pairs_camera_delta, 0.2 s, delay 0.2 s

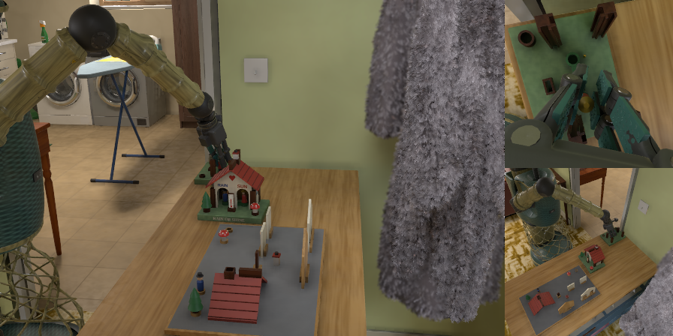R -103 -30 1916, 28 75 60, 77 19 -60, 15. Camera 1469, -2 -94 -33

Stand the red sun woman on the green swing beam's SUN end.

position x=+0 y=+5 z=+2 grip=-6
